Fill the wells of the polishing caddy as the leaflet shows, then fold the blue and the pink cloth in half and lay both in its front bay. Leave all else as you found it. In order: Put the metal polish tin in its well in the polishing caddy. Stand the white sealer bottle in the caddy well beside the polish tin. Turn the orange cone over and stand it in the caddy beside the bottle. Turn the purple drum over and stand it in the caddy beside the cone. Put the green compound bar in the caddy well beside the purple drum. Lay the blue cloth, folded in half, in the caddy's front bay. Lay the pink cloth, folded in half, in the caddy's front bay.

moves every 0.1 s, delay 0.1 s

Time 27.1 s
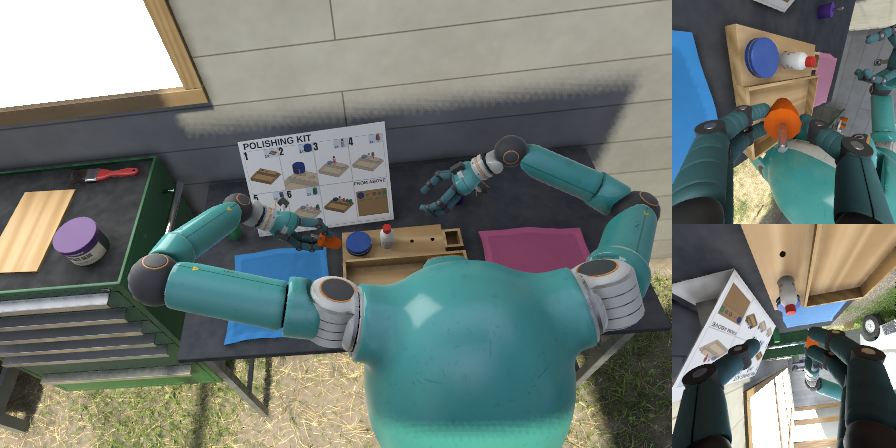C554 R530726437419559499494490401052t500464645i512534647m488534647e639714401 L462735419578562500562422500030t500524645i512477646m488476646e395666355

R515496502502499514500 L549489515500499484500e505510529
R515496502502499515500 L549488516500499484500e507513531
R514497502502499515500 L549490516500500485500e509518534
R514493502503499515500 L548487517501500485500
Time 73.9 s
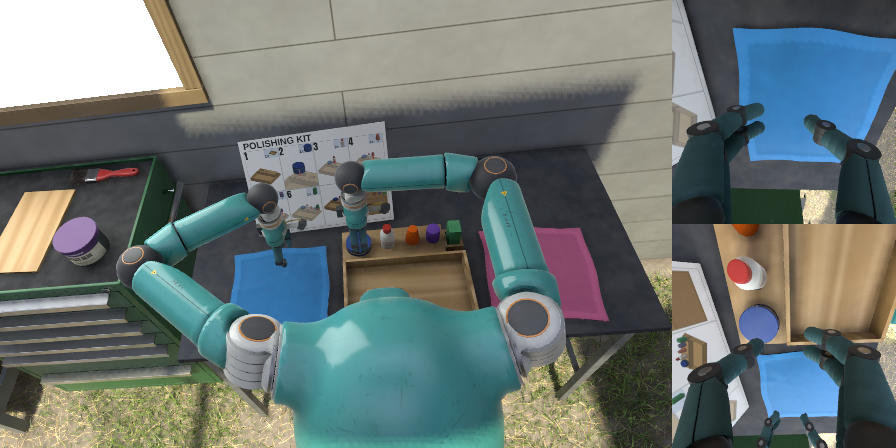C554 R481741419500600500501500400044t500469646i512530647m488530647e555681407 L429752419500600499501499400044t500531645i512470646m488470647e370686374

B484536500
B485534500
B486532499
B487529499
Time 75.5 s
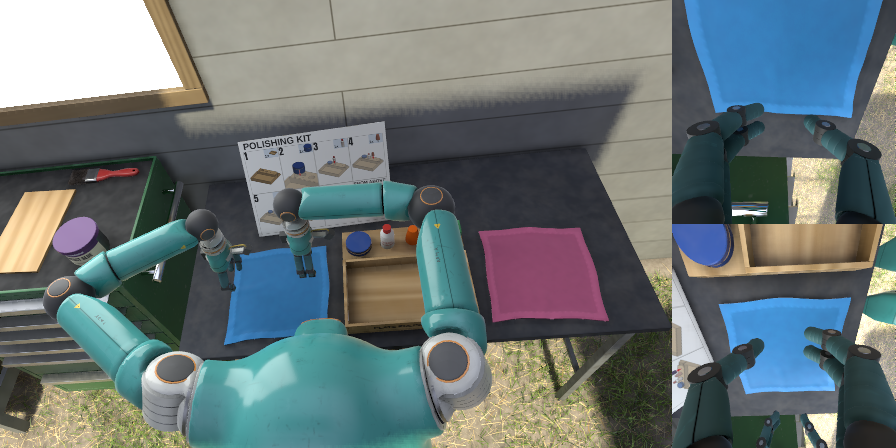C554 R449741405500600500501500400044t500469646i512530647m488530647e524681393 L397752404500600499501499400044t500531645i512470646m488470647e339686359

R499510500 L499509500
R499523500 L499518501
R498536500 L498526501
R497542500 L498528501
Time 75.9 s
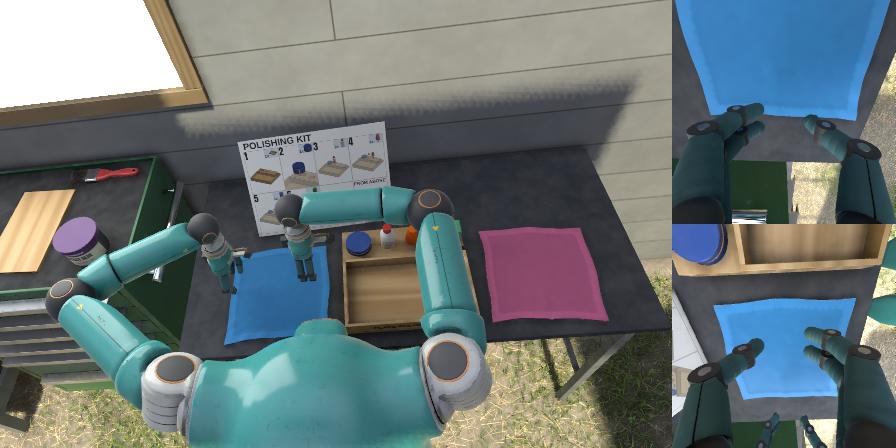C554 R449747405500600500501500400044t500469646i512530647m488530647e523684393 L397757404500600499501499400044t500531645i512470646m488470647e339688359

R497545500 L498528500
R497542500 L498525500501500500500
R499533500 L499521500
R499524500 L499518500
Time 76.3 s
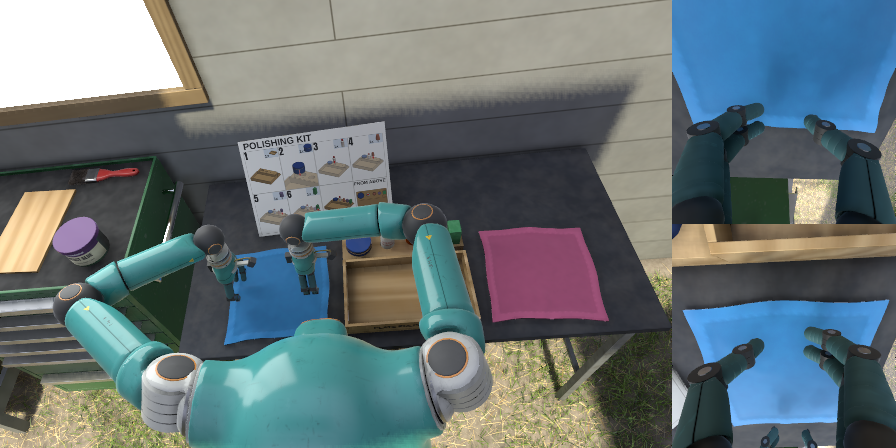C554 R448765405500600499501499400044t500469646i512530647m488530647e521694392 L396768405500600500501500400044t500531645i512470646m488470647e339694359

R500518500e497506499 L499514501
R500514500 L500511500
R500508500 L500507500
hold
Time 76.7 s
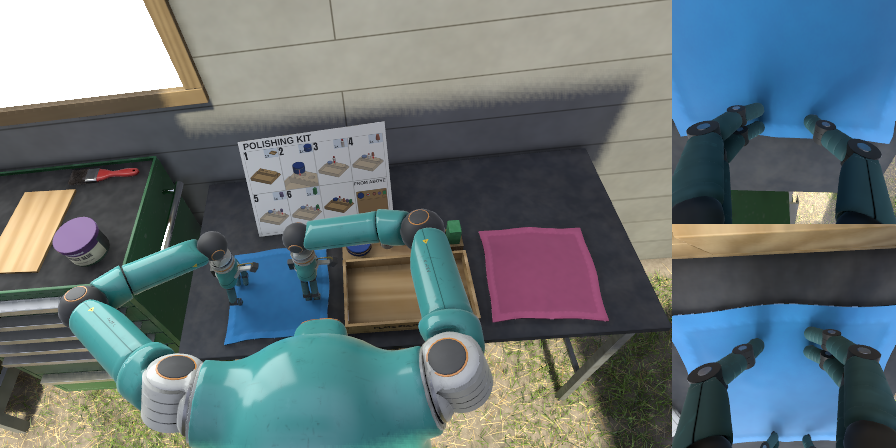C554 R447772405500600500501500400044t500469646i512530647m488530647e520698391 L395774405500600500501500400044t500531645i512470646m488470647e339697359

R500501500 L500501500
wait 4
L501501500
R500502500 L500502500
R500503500t500506500i500494500m500495500 L500503500t500495500i500505500m500505500
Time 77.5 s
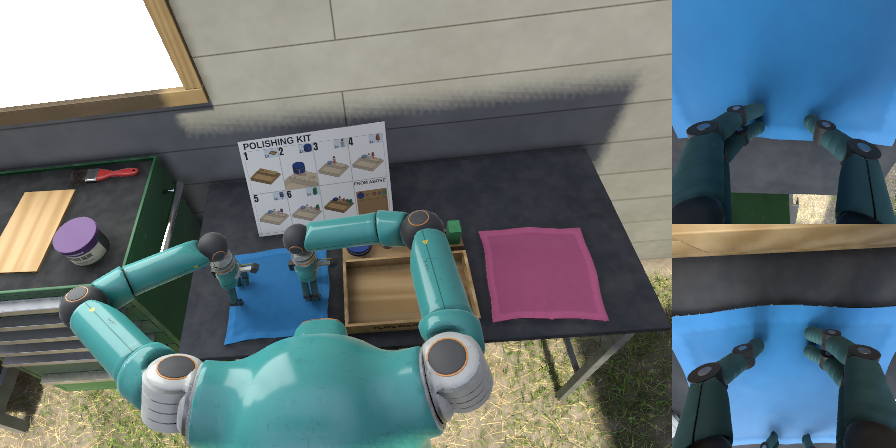C554 R448773405500600500501500400044t500469646i512530647m488530647e520699391 L396775405500600500501500400044t500531645i512470646m488470647e340697359

R500503500 L500504500
R500503500m500495500 L500505500m500505500
R500504501t500506500i500494500m500494500 Lt500495500i500505500m500506500
Rt500506500m500494500 Lt500495500i500505500
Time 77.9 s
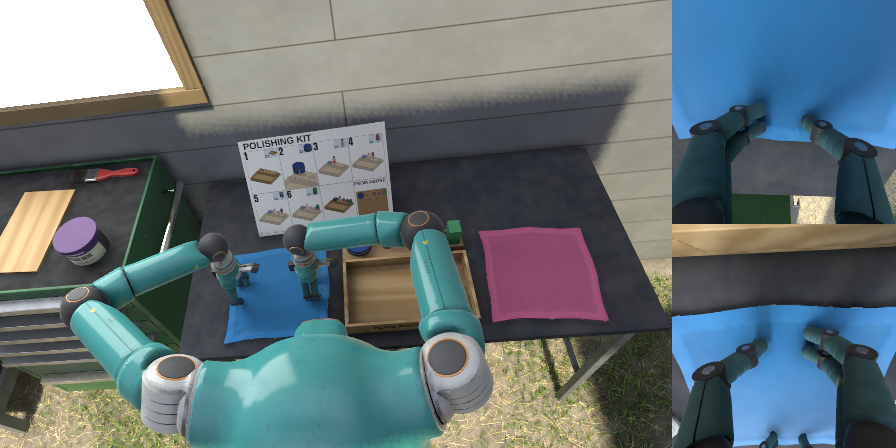C554 R447774405500600499501499400038t500473646i512529647m488527647e520699391 L396775405500600501501501400037t500527645i512473647m488473647e340698359

R500503501t500504499i500498499 Lt500495500m500506500
Rt500501499m500494499 Lt500495500i500505500m500501500
Rm500493499 Lt500495500i500506500
Ri500499500 Lt500494500
R500502501t500511497i500493498m500492497 L500504498t500494500i500501500
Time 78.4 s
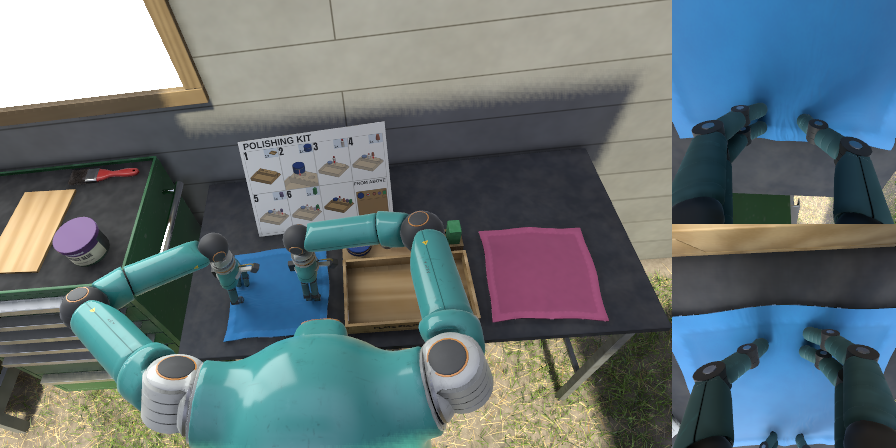C554 R447774405500600499501499400036t500474646i512529647m488525647e520699391 L396775405500600501501501400032t500523646i512474647m488473647e340698359

Rt500521493i500485496m500484495 Lt500494499
Rt500528488i500479493m500479492 L500503498t500493499
Rt500522490i500481494m500482493 Lt500493499
R500501501t500514494i500486496m500487496
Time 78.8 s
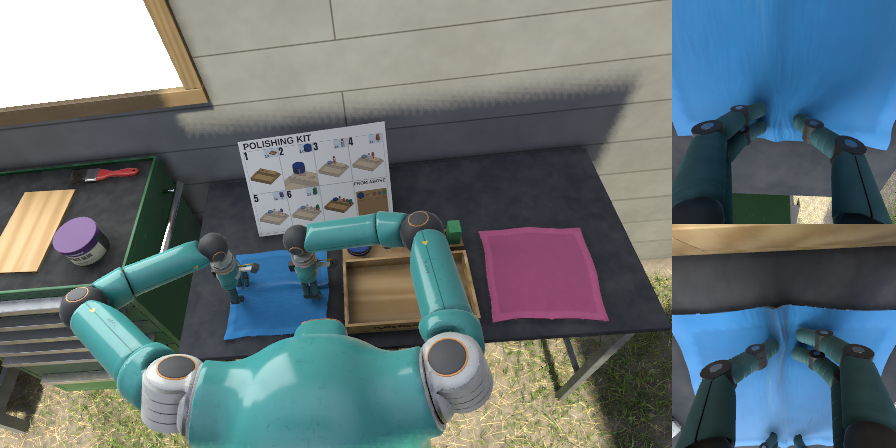C554 R447774405500600499501499400015t500486642i512521644m488515644e520700391 L396775405500600501501501400029t500519646i512473647m488473647e340698359

R500502500m500489497 L500504498t500495500
R500503500t500511496i500491498m500488496 Lt500495500
R500504500t500512495i500490497m500487495 Lt500495500
Lt500494499
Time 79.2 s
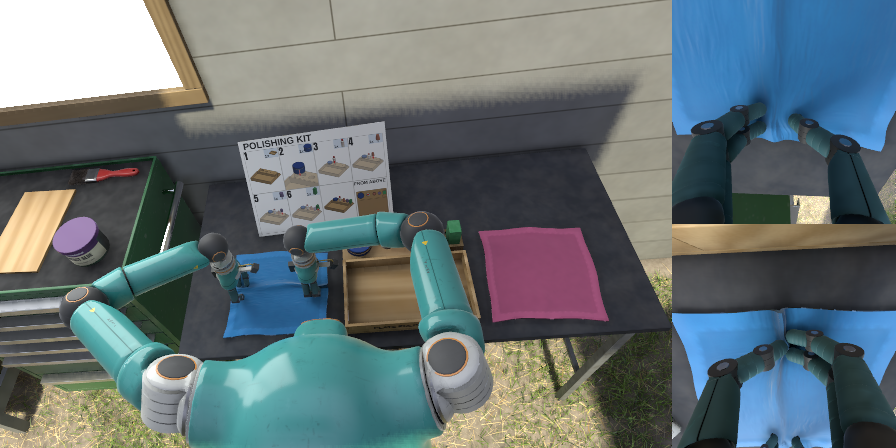C554 R447775405500600500501500400000t500495639i512510642m488509643e520700391 L396775405500600501501501400023t500513646i512473647m488472647e340698359

Rt500513494i500489496m500486495 Lt500493499i500502499
Rm500485495 Lt500494497i500506498m500505498
Lt500485492i500514496m500514496
Rt500514493i500488496m500485494 Lt500477486i500521493m500522493
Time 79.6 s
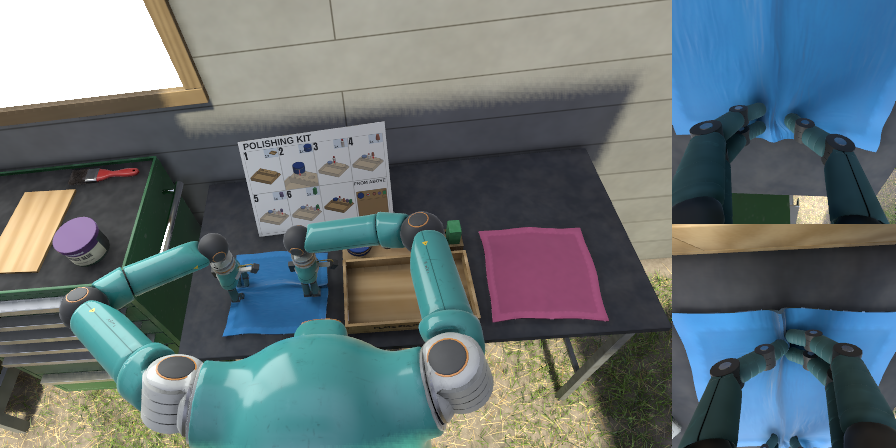C554 R447775405499600500501500400000t500496640i512510643m488509644e519700391 L396775405500600501501501400018t500508645i512473646m488473647e340698359

Ri500488495 Lt500478486i500521493m500521493
Rm500484493 Lt500484490i500516495m500515495
Rt500515492
Ri500487495
hold
R500500500 L499498499m500515495
R500492500m500483493 L499490499
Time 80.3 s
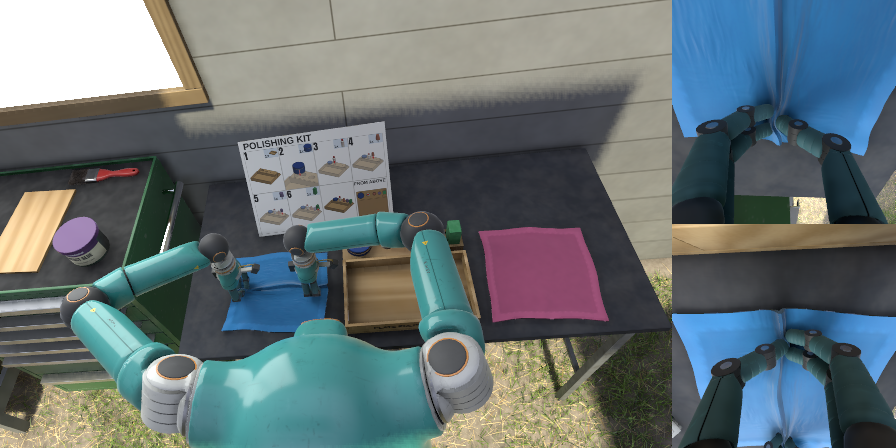C554 R447774405499600500501500400000t500496641i512510644m488509644e520700391 L396776405500600501501501400001t500500641i512481644m488481644e340698360

R500483500i500487494 L499480500i500515495
R500474501t500516491i500487494 L500473500t500484490
R500467500m500483492 L500467500i500515495m500515495
R500460500 L500460500t500483490
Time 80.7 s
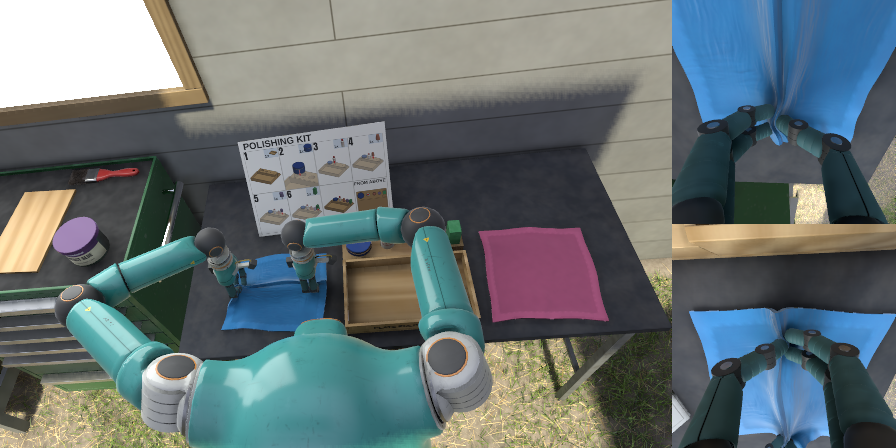C554 R447768405500600500501500400000t500496641i512509644m488508645e520696392 L396768405500600500501500400001t500500641i512482644m488481645e339694359

R499454500 L500454501
R499452500t500517491i500486494 L500452500i500515495
R499451500e500470501 L500452500i500516494m500516494
R499451501e499469500 L500451500t500483489
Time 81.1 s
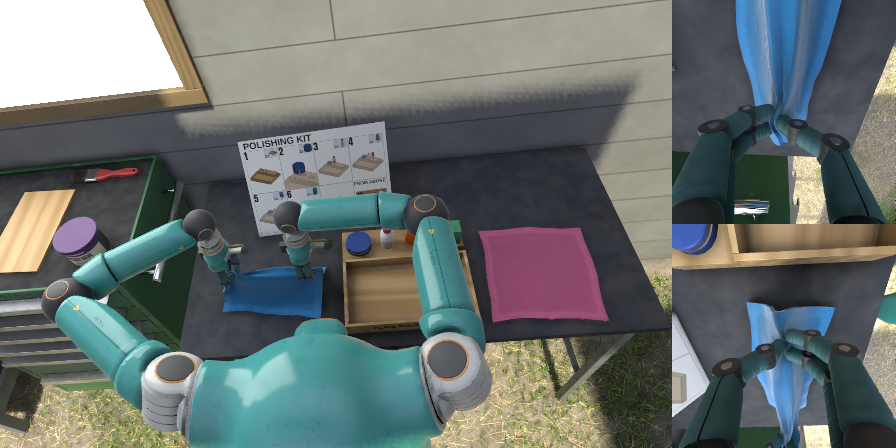C554 R447751405500600500501500400000t500496641i512509644m488508645e521686393 L396752405500600500501500400001t500500642i512482645m488481645e338685358

R501455504500501499500t500517490m500482491 L502455503
R505461508i500485493 L505462509499501500500
R507474511 L508475513
R508489514500501500500 L509489514499501500500
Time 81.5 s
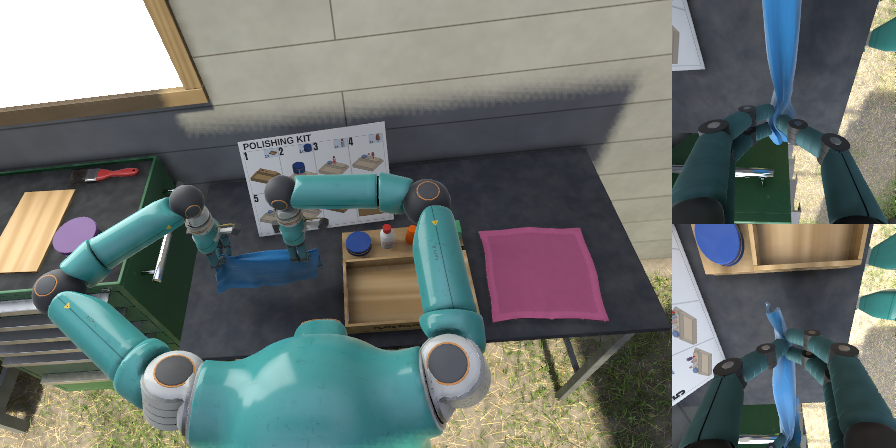C554 R448729406500600500501500400000t500496642i512509645m488508645e521674392 L397729406500600500501500400001t500500642i512482645m488481645e339678360

R507499511 L507499511
R504501506 L504501506
R501500502
hold
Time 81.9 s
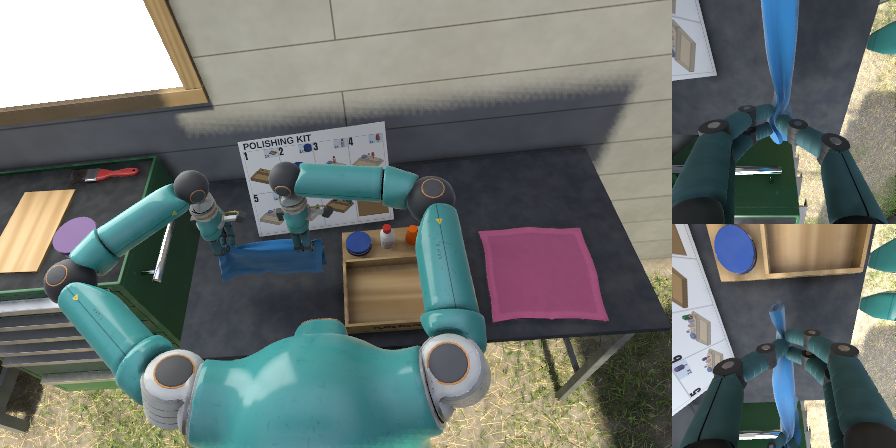C554 R450726410500600500500500400000t500496642i512509645m488508645e523673392 L400727411500600499500499400001t500500642i512482645m488481645e343678364

L500501500
hold
hold
hold
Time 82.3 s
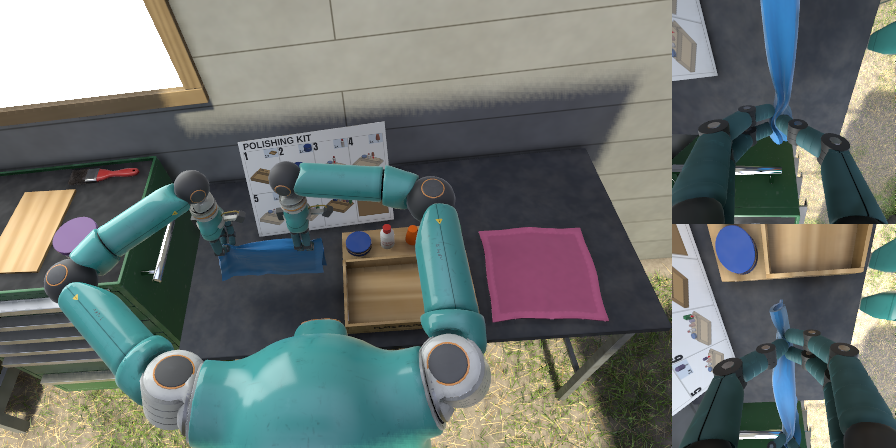C554 R450726411500600500500500400000t500496642i512509645m488508645e523673392 L400727411500600499500499400001t500500642i512482645m488481645e343678364

hold
B500499500
B500497500
B500493500
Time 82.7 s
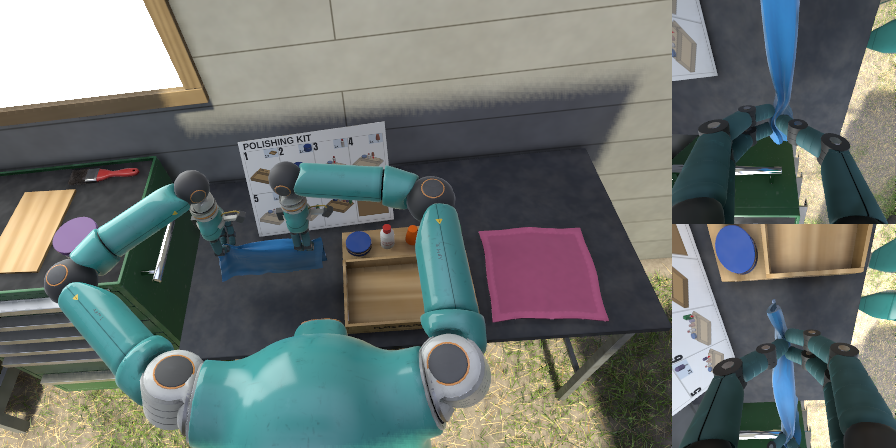C554 R450726411500600500500500400000t500496642i512509645m488508645e523673392 L400727411500600499500499400001t500500642i512482645m488481645e343678364

B499489500
R502500500 B499486500
B499483500
B499479500
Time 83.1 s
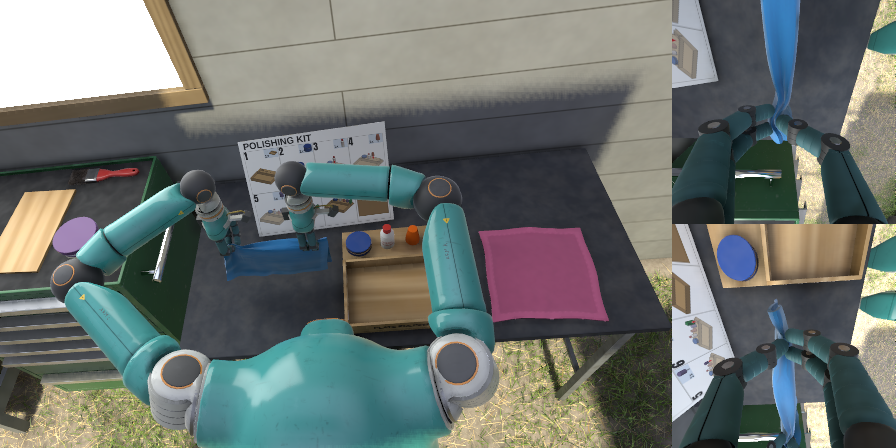C554 R454726411500600500500500400000t500496642i512509645m488508645e527673392 L403727411500600499500499400001t500500642i512482645m488481645e347678364

B498476501
B498473501
B498470500
B498468500
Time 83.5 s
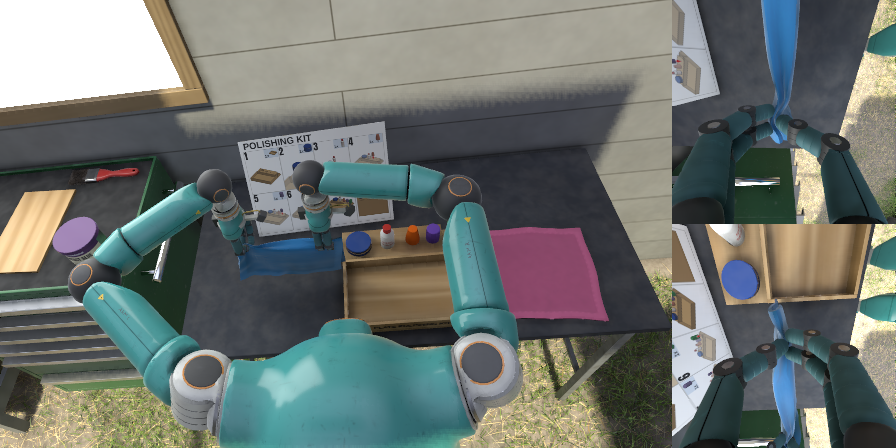C554 R463726410500600500500500400000t500496642i512509645m488508645e537673391 L412727410500600499500499400001t500500642i512482645m488481645e357678363

B497467500
B497465501
B497463501
B498462501
